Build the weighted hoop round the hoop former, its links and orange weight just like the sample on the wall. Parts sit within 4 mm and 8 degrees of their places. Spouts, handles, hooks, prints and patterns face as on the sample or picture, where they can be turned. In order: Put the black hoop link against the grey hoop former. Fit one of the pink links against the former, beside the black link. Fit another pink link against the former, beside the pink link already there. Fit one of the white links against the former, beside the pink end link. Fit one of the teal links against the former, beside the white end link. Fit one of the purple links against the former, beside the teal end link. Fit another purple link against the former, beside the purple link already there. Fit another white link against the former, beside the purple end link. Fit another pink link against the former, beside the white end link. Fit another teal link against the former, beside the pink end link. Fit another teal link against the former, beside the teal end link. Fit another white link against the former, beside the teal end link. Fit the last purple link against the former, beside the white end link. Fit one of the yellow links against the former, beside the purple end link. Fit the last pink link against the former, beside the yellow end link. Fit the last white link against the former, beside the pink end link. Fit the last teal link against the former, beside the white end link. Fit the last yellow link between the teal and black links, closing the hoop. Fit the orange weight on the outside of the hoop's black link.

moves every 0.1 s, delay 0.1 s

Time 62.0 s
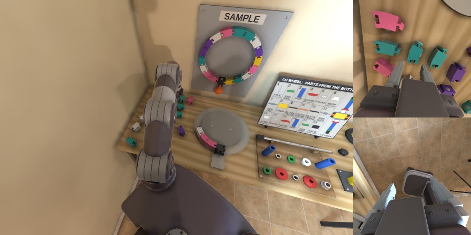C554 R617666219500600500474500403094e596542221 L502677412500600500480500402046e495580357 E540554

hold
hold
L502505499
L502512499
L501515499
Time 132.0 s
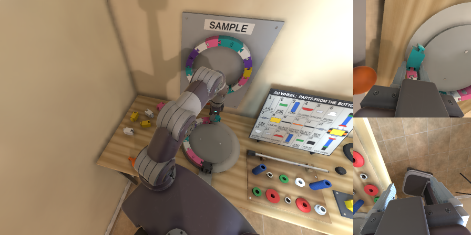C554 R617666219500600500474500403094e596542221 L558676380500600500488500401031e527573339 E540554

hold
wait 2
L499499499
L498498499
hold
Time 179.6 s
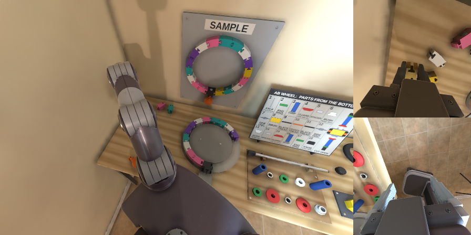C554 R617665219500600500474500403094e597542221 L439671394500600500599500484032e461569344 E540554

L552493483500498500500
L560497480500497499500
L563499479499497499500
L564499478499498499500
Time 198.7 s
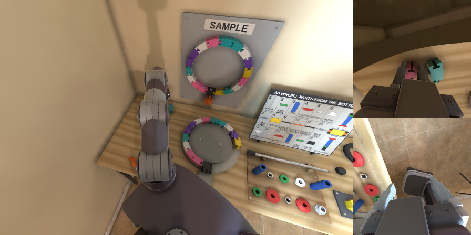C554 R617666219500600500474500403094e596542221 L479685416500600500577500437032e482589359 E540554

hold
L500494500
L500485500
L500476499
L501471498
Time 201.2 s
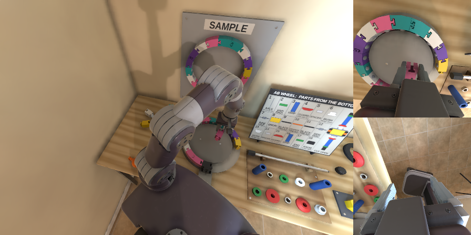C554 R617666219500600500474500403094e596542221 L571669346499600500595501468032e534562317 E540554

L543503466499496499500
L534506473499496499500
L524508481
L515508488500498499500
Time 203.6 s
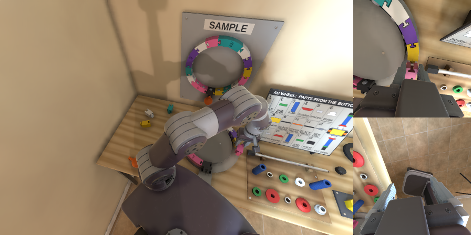C554 R617666219500600500474500403094e596542221 L591675332500600500597500476032e545570312 E540554

hold
hold
L499502500499500500500
L499505500
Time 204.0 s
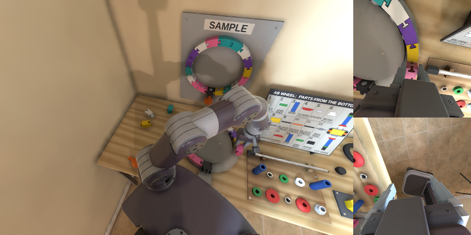C554 R617666219500600500474500403094e596542221 L591676332500600501597500476032e545570312 E540554

L499505500
L499505500
L497502499500501500500
L496498499500502500500
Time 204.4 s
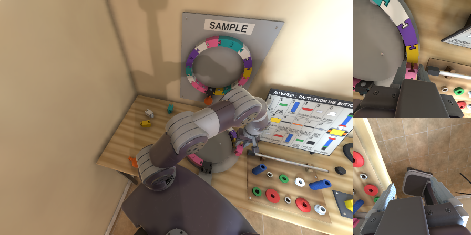C554 R617666219500600500474500403094e596542221 L591677332500600500597500476032e546571312 E540554

L493497499500504500500
L492498500500505500500
L494501500
L497505500
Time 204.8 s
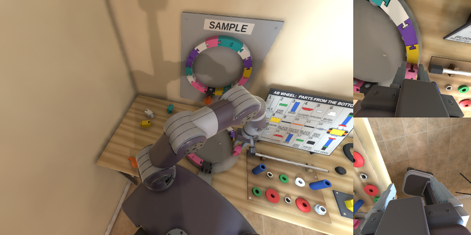C554 R617666219500600500474500403094e596542221 L588677332500600500596500471032e544570312 E540554

L499508500
L500511500
L500509500
hold
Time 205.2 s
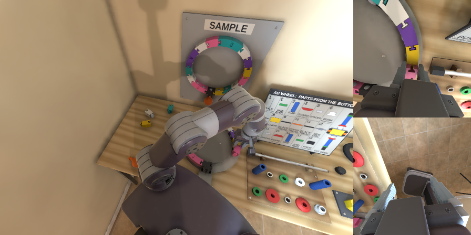C554 R617666220500600500474500403094e596542221 L589679332500600500596500471032e546572313 E540554

L499504500
hold
L499499500
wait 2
L499499500500500500500
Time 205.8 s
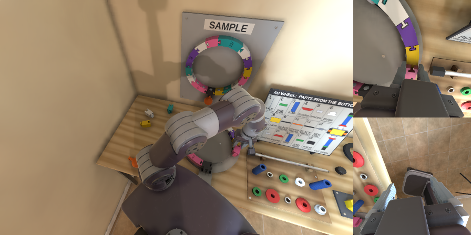C554 R617666219500600500474500403094e596542221 L588679332500600500596500471032e545572312 E540554

L499499500500500500515
hold
hold
L499499500
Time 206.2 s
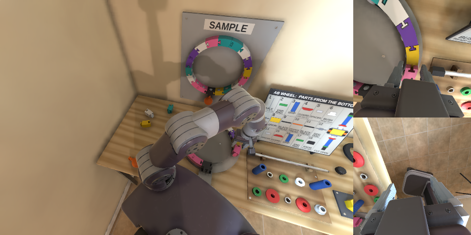C554 R617666219500600500474500403094e596542221 L588679332499600500596501471047e545572312 E540554

L499498500
L499489500
L498479500
L489483501
L476496504
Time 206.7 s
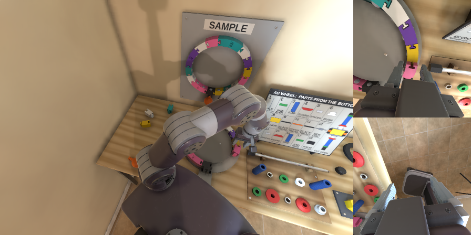C554 R617666219500600500474500403094e596542221 L587674332500600500596500471047e543567312 E540554

L478507504
L488511502
L497513500
L500513499
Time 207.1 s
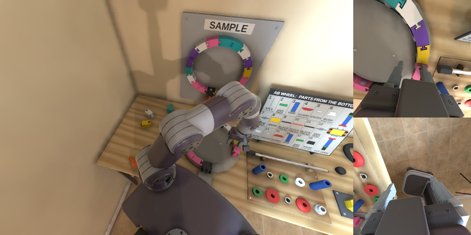C554 R617666219500600500474500403094e596542221 L582677333500600500596500471046e541568313 E540554

L500515499
L499514500
L499511500
L499508500
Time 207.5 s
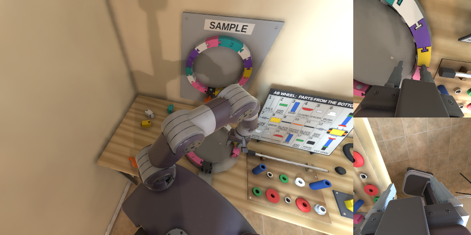C554 R617666220500600500474500403094e596542221 L582681334500600500596500471046e543570314 E540554

L499507499
hold
L498501499
L498493499
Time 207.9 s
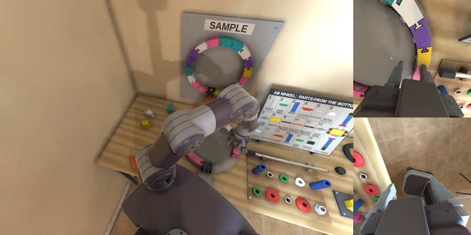C554 R617666219500600500474500403094e596542221 L582681334501600500596499471047e543570314 E540554

L493488502500503501500
L485486507500506500500
L473487512500510500500
L464487518500514500500
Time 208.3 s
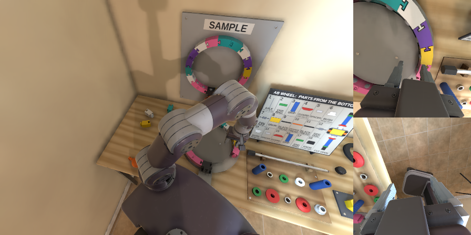C554 R617666219500600500474500403094e596542221 L577677335500600500594500465047e540567314 E540554

L454490524500518500500
L445493528501521501500
L440495529501523501500
L439497529501524501500
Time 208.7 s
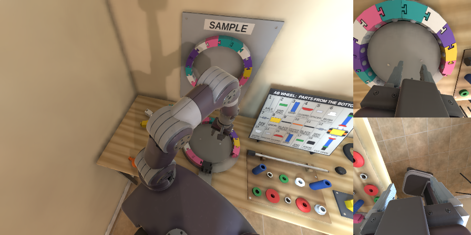C554 R617666219500600500474500403094e596542221 L554673347501600500578499437047e525559321 E540554

L439498530501524501500
L439499530501524501500
L439499530501524501500
L439500530501524501500
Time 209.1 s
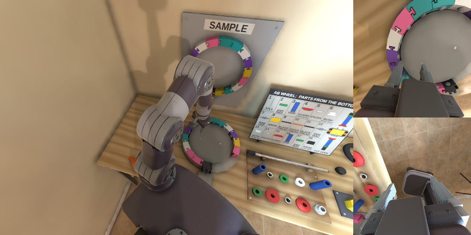C554 R617666219500600500474500403094e596542221 L533673358501600500555499417047e514556327 E540554

L439499530501523502500
L439499530501523502500
L440500530501524501500
L440500530501524501500
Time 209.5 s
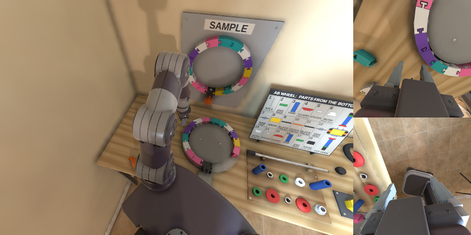C554 R617666219500600500474500403094e596542221 L504673372501600499519499402047e496557336 E540554

L439499530501524502500
L439499529501523502500
L439500530501523501500
L440500530501524501500
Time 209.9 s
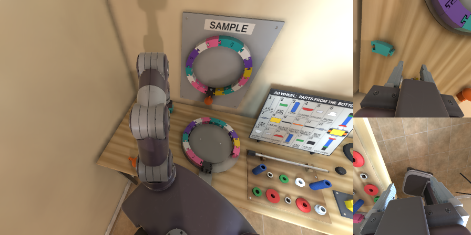C554 R617666219500600500474500403094e596542221 L479672384501600499485500401047e482561342 E540554

L442500528501523502500
L446501526501521502500
L455504522501517501500
L465506517501514501500
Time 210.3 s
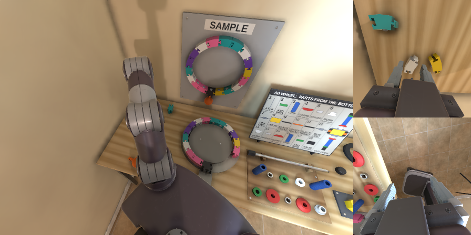C554 R617665219500600500474500403094e597542221 L458673395501600500456500410047e470569347 E540554

L476507512501510501500
L484506508501506501500
L492504503
hold
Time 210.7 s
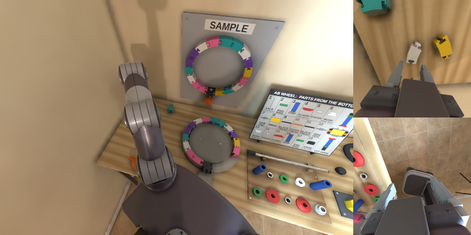C554 R617665219500600500474500403094e597542221 L450676399500600500447500415047e466574349 E540554

hold
hold
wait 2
L501499499
hold
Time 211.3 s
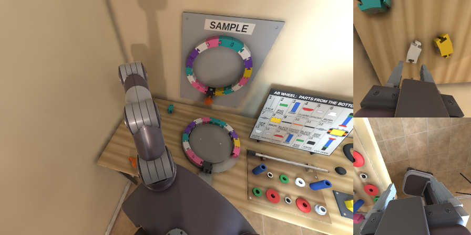C554 R617665219500600500474500403094e597542221 L450676399500600500447500415047e466574349 E540554

hold
hold
L501505500
L502511501
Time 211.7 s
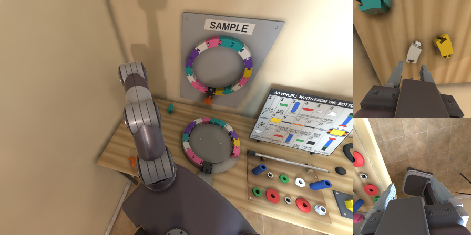C554 R617666219500600500474500403094e597542221 L451677399500600500447500415047e466574349 E540554

L502515500
L501515500
L500513499
L500509499
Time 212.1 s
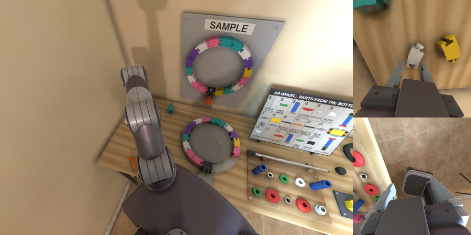C554 R617665219500600500474500403094e597542221 L451684399500600500447500415047e466579351 E540554

L500504499
L500501499
hold
hold
L500499499500500500460
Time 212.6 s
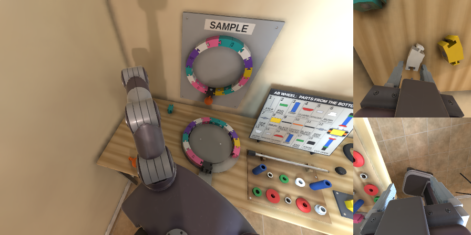C554 R617665219500600500474500403094e597542221 L451685399500600500447500415047e465580352 E540554

L500499499500500500460
L500499499500500500462
hold
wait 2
L500497500
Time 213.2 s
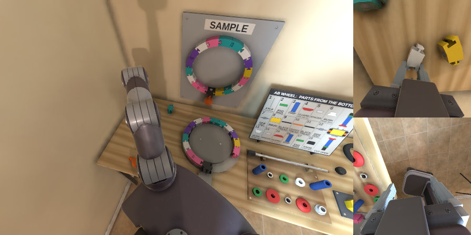C554 R617665219500600500474500403094e597542221 L451685399500600500447500415031e465580352 E540554

L500490500
L500482499
L501474498
L503470497500501500500
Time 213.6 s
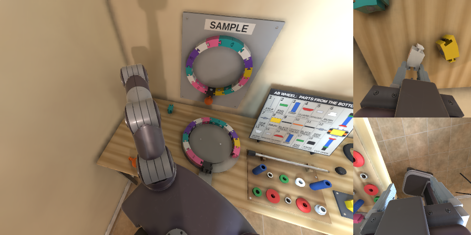C554 R617665219500600500474500403094e597542221 L451679399500600500447500415031e466575350 E540554

L511472493500504500500
L520478488499507500500
L532485480499512500500
L542491474499516500500
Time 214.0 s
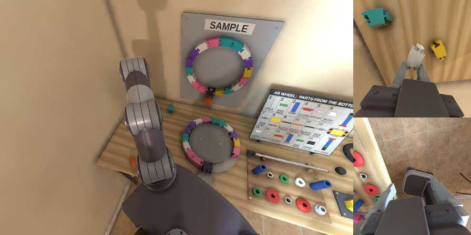C554 R617665219500600500474500403094e597542221 L459669394499600500438500421031e472565345 E540554

L551495469500519500500
L556498466500520499500
L558499464499521499500
L558500464499521499500
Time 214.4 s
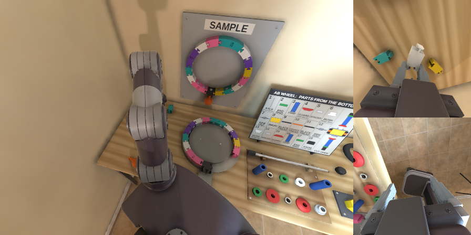C554 R617666219500600500474500403094e596542221 L482668381499600500419499442031e484557337 E540554

L558500464499521499500
L558500463499522499500
L558499464499522499500
L558499464499521499500
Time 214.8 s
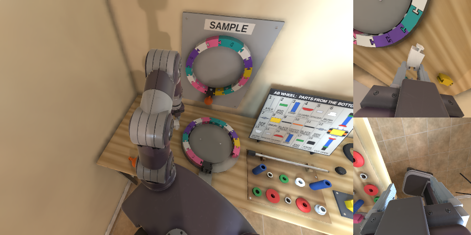C554 R617666219500600500474500403094e596542221 L506668366499600500405499470031e497553330 E540554

L559500464499521499500
L559500464499521498500
L558500464499522498500
L558500463499522499500
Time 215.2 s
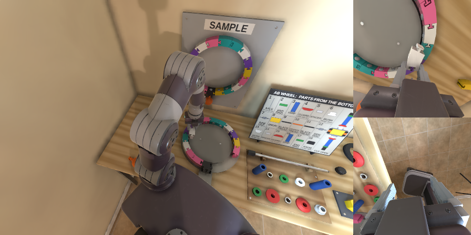C554 R617666219500600500474500403094e596542221 L531668351499600500400499501031e511552322 E540554

L558500463499521499500
L558499464499521498500
L558499464499521498500
L558500464499521499500
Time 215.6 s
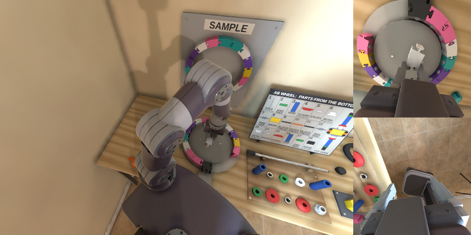C554 R617666219500600500474500403094e596542221 L555668336499600500405499531031e524554313 E540554

L555501466499520499500
L550503469499519499500
L541505474499516499500
L532507480500512498500
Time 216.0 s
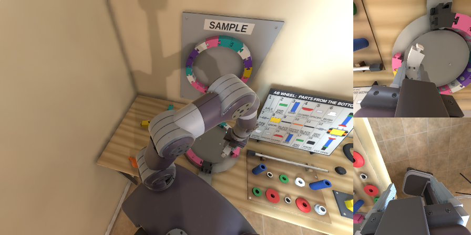C554 R617666219500600500474500403094e596542221 L576670323498600500417499555031e536559306 E540554

L521507487500508498500
L512507492500505499500
L505504496
hold
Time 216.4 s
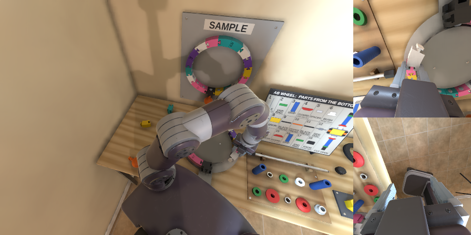C554 R617666219500600500474500403094e596542221 L582673319500600500422499562031e540562304 E540554

L500499500
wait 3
L498499500
hold
L498499501
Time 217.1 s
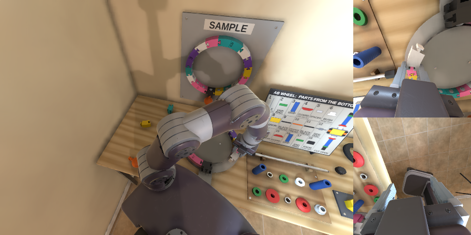C554 R617666219500600500474500403094e596542221 L582673319500600500422500562031e540562304 E540554

hold
hold
hold
L500501500
L501504501
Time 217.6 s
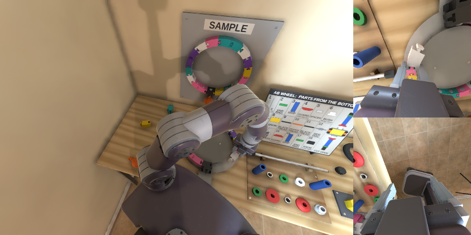C554 R617666219500600500474500403094e596542221 L582673320500600500422500562031e540563305 E540554

L501504501
L499503501
L499503500
L499504500
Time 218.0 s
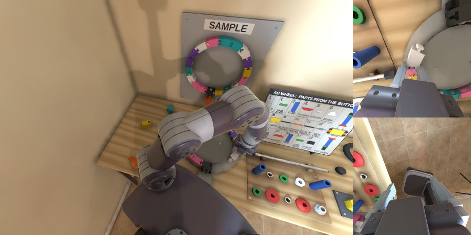C554 R617666219500600500474500403094e596542221 L583675320500600500422500562031e541564305 E540554

L499502500
hold
hold
L499500501
L499503502
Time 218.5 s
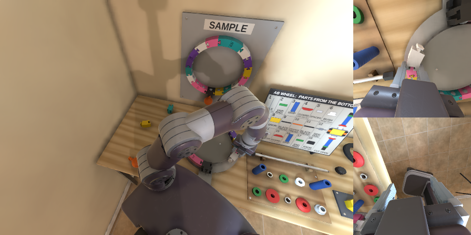C554 R617666219500600500474500403094e596542221 L583676320500600500422500562031e542565305 E540554

L499509502
L499514501
L499512501
hold
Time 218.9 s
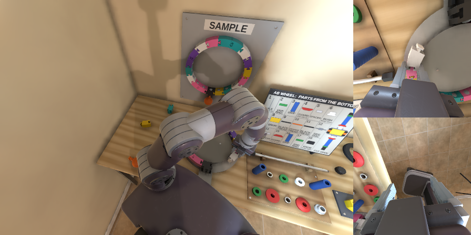C554 R617666220500600501474501403094e596542222 L583678321500600500422500562031e544567307 E540554

hold
hold
L500500501
hold
hold
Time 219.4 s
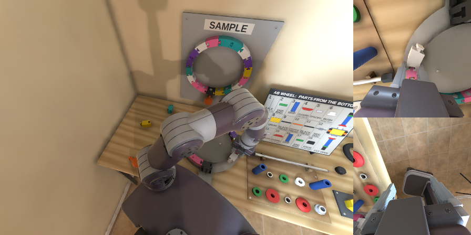C554 R617666220500600500474500403094e596542221 L583679321500600500421500562031e543567306 E540554

hold
L499499500
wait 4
L499499500500500500515
hold
hold
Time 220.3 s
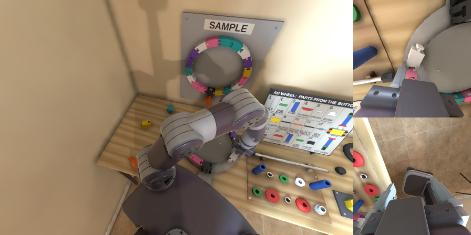C554 R617666219500600500474500403094e596542221 L583679321500600500421500562047e543567306 E540554

hold
L498493500
L498481500
L492480503
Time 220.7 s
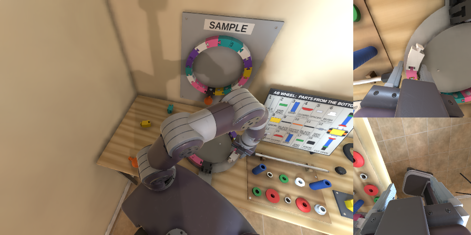C554 R617666219500600500474500403094e596542221 L583677321500600500421500562046e542564306 E540554

L482492510
L480505512
L488511507
L495513502
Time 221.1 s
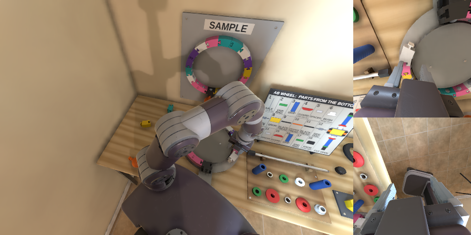C554 R617666219500600500474500403094e596542221 L577675324500600500422500562046e539563308 E540554

L500514500
L500516499500500500500
L499517500
L499514500
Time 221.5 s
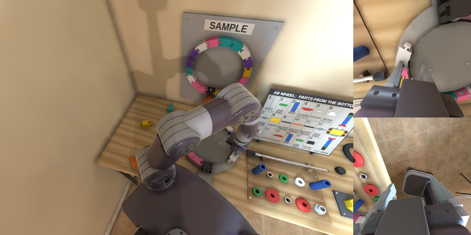C554 R617666220500600500474501403094e597542222 L578679324501600500422501562046e541566309 E540554

L499510500
L499507500
L499507500
L499503500
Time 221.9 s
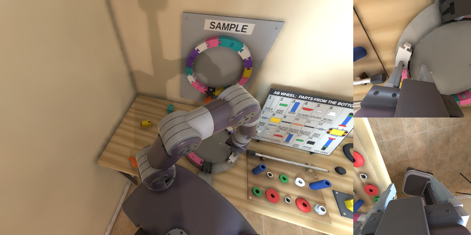C554 R617666220500600500474500403094e597542222 L578681325501600499422501562046e542567310 E540554

L499495500
L497489502501497501500
L493486506501493500500
L487487511500486500500
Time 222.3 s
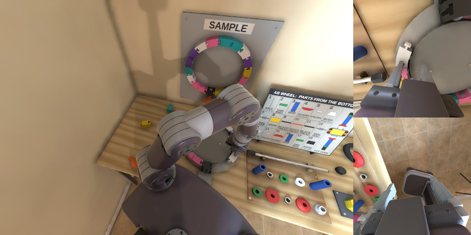C554 R617666219500600500474500403094e596542221 L577678325500600500420500560046e539564309 E540554

L481487518500478500500
L476489525500471500500
L471492530500465500500
L468495532500461501500
